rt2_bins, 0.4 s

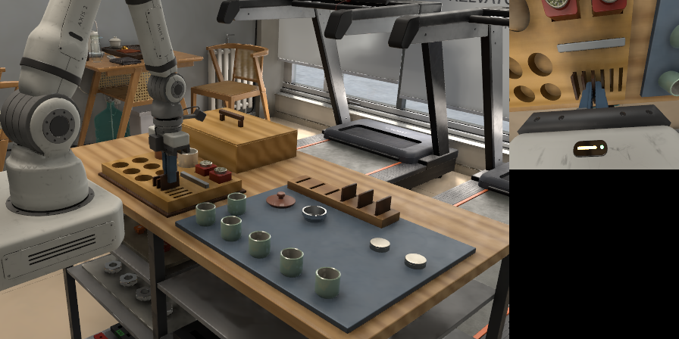R 375 47 66, 0 0 -100, -3 -100 0, 5. Base. Camera -321 -987 554, 64 68 -35, 73 -68 2

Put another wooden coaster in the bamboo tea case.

0 128 128 121 128 128 128 255 128 128 128
